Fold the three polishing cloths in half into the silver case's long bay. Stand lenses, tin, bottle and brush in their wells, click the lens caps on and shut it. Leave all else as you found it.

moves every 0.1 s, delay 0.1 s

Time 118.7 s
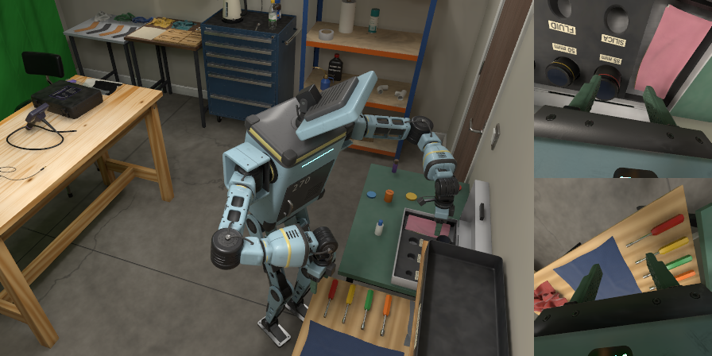C539 R548806479500600500559500581070e473742464 L676817559507600497535500594067e664747635

L487501535
L487501537501500501500
L488502538501500502500
L488503538501500502496
L487503539
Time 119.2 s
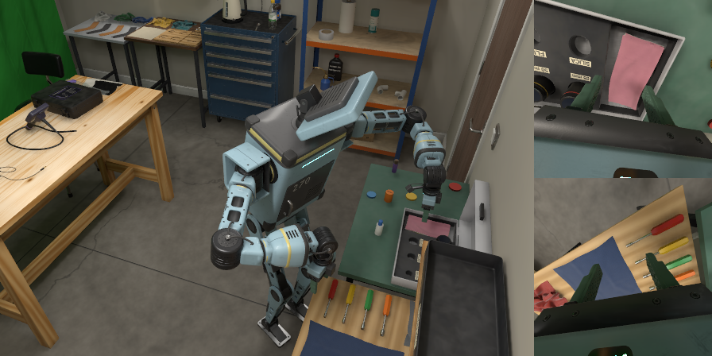C539 R548806479500600500559500581070e473742464 L669818578505600498535500594064e661745654

L487503540501500501500
L487504540501500502500
L487505539501500502497
L487504537
L486504536500500501500
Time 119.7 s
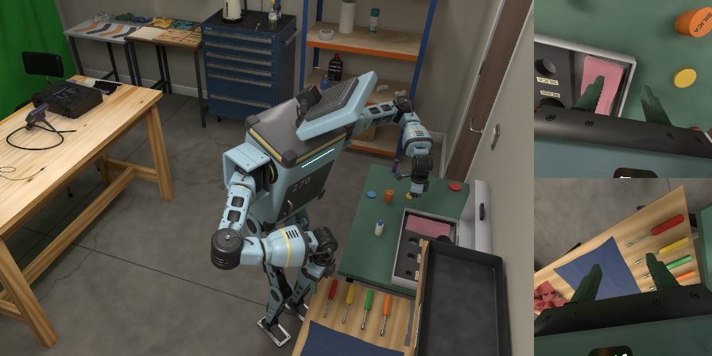C539 R548806479500600500559500581070e473742464 L662819599502600499535500594057e652744673

L485505535501500501500
L484505534501500502500
L482506533
L480508533e474494527
L481509530
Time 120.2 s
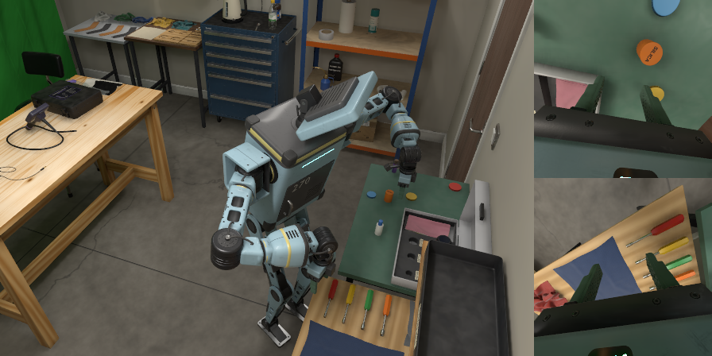C539 R548806478500600500559500581070e473742464 L653822617500600500535500594057e640740689

L485511524
L490516516
L496518506
L499522501
L500523501
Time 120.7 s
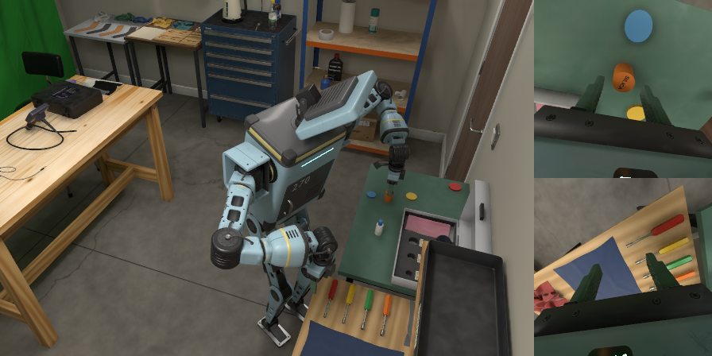C539 R548806479500600500559500581070e473742464 L646829628500600500535500594057e633738695

L500515501
L500506500
hold
hold
hold
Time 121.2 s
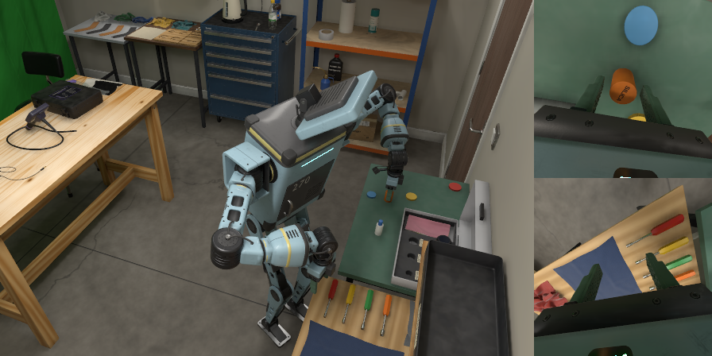C539 R548806478500600500559500581070e473742464 L646836628500600500535500594057e636739693

L500499500500500500496
hold
L500500500500500500496
hold
L500500500500500500496
hold
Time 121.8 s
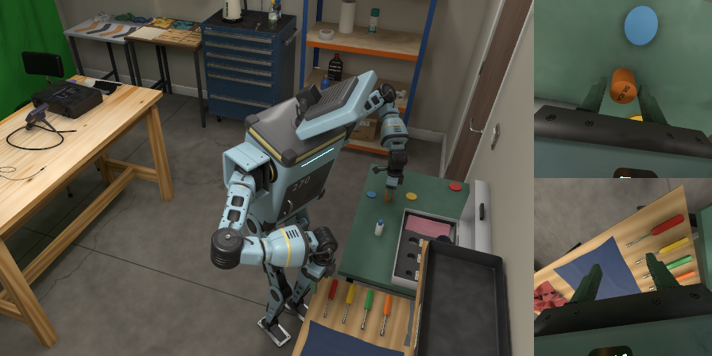C539 R548806478500600500559500581070e473742464 L646835628500600500535500594049e636739693

L500500500500500500496
hold
L500500500500500500496
hold
L500500500500500500496
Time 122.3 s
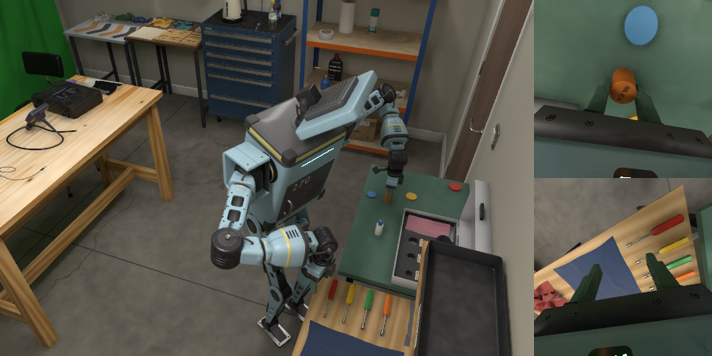C539 R548806478500600500559500581070e473742464 L646835628500600500535500594037e636739693

hold
hold
hold
L500500500500500500496
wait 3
L500488498
L501477496
L502474491
L502478485
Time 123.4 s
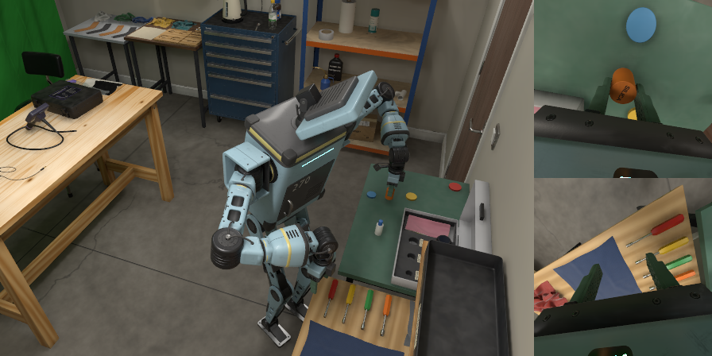C539 R548806479500600500559500581070e473742464 L647829627500600500535500594036e635738694

L504482474
L505485465
L506488458
L506490455
L506493455
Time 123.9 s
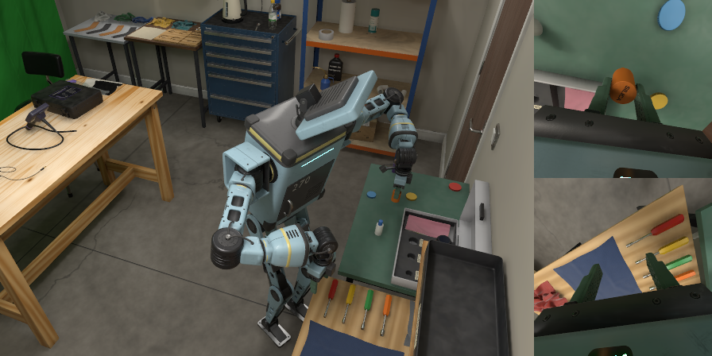C539 R548806479500600500559500581070e473742464 L649821610500600500535500594036e644741685

L506495456
L506496456
L506496456e521503458
L506497457e518501458
L506497457e515502459
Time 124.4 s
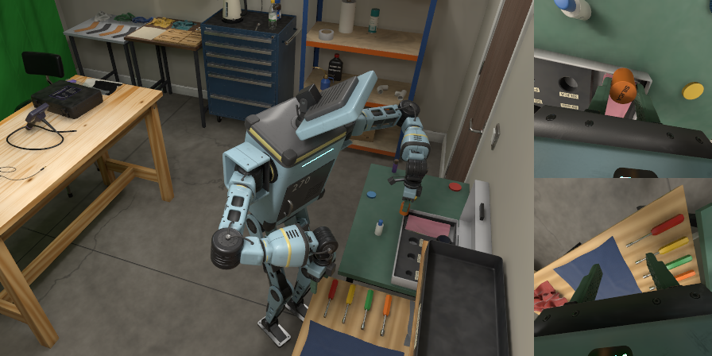C539 R548806479500600500559500581070e473742464 L653818586500600500535500594036e657745663

L505498459e511502460
L505499461
L505499463
L503502466
L503502470
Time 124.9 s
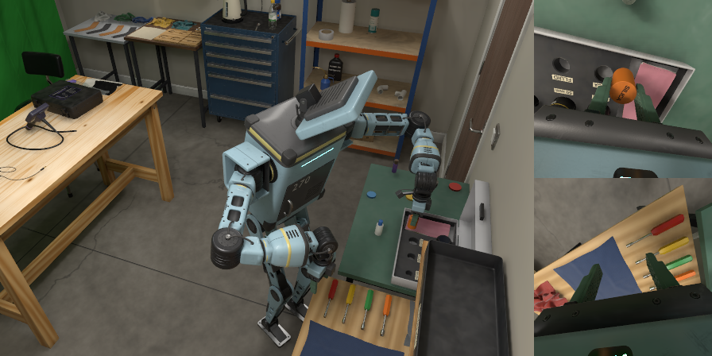C539 R548806478500600500559500581070e473742464 L656818564500600501535499594036e664747638

L502503475
L501502485
hold
hold
hold
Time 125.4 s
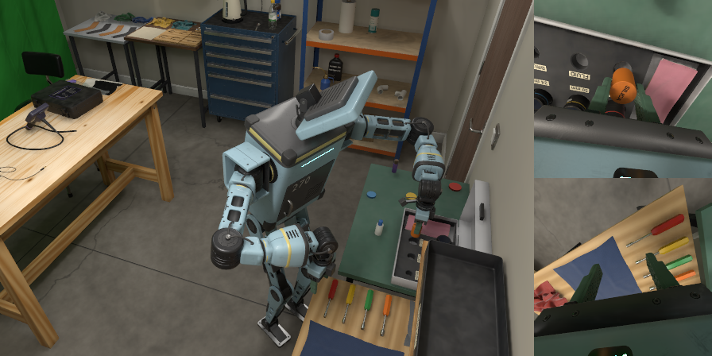C539 R548806479500600500559500581070e473742464 L656819557500600500535500594036e664748632

L500500500
L500502500
L501508499
L502514499
L502516500
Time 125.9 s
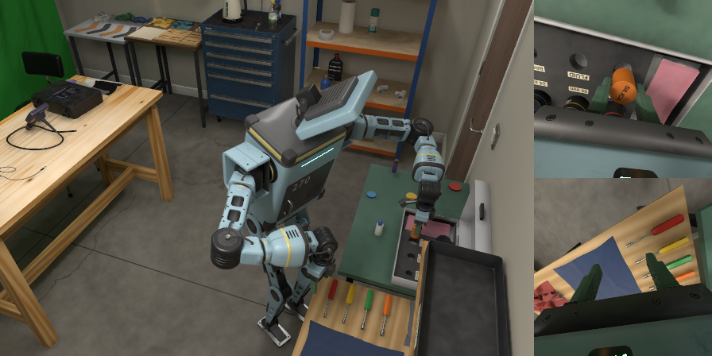C539 R548806479500600500559500581070e473742464 L657822556500600500535500594036e664749631

L501514500
L500510500
L500506500
L500503500
hold
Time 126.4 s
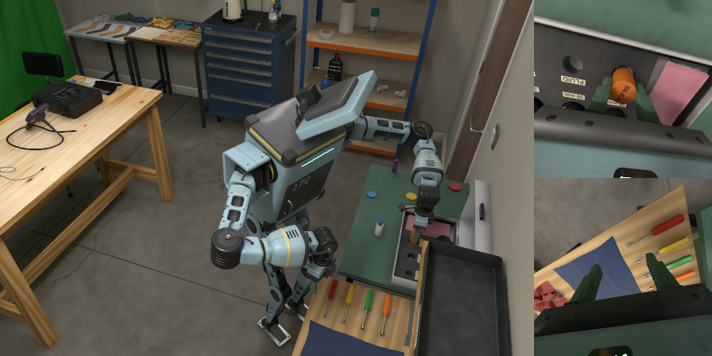C539 R548806478500600500559500581070e473742464 L657827556500600500535500594036e664751631

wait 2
L500500500
L500502500
L500504500
L500505500
L500505500
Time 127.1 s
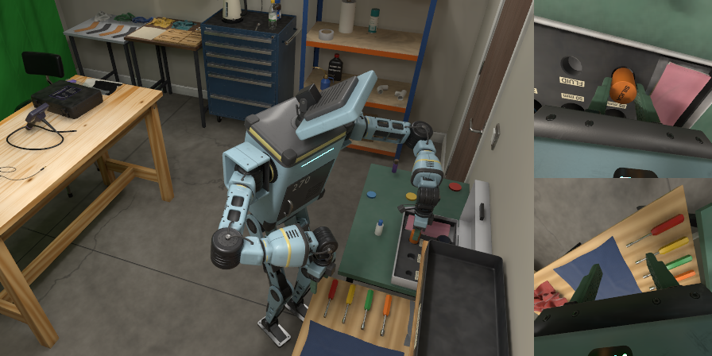C539 R548806478500600500559500581070e473742464 L657828557500600500535500594036e664752630

L500505500e501498499
L500504500
L500504500
L500504500
L500505500
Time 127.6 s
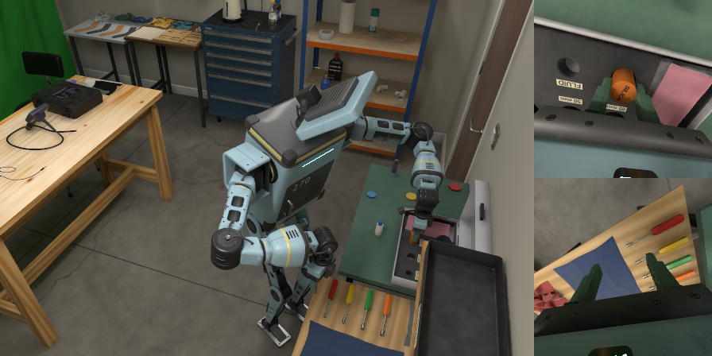C539 R548806478500600500559500581070e473742464 L657831557500600500535500594036e664752630

L500504500
L500504500
L500505500
L500505500
L500504500
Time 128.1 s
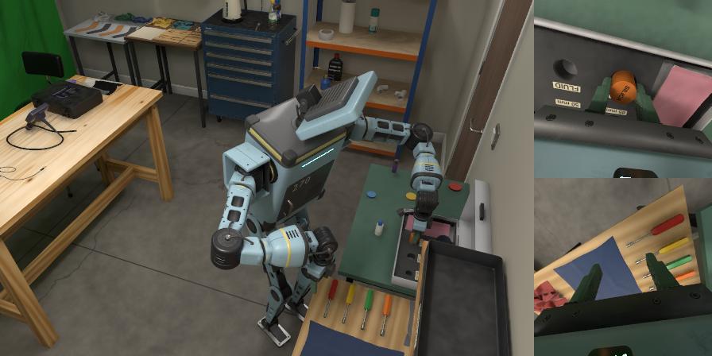C539 R548806478500600500559500581070e473742464 L657833557500600500535500594036e663753629

L500504500
L500503500
L500502500
L500500500
hold
hold
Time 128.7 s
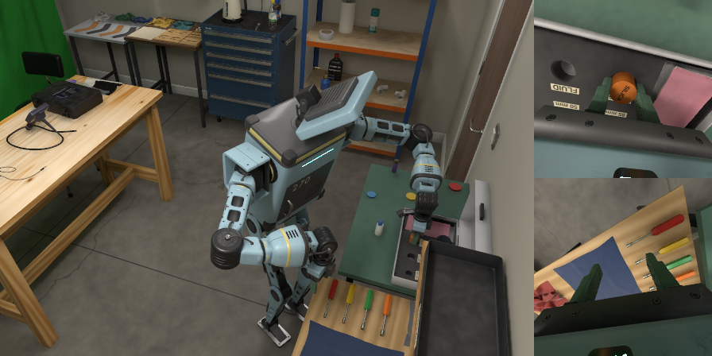C539 R548806479500600500559500581070e473742464 L657834557500600500535500594036e663754629

hold
hold
hold
L500500500500500500516
hold
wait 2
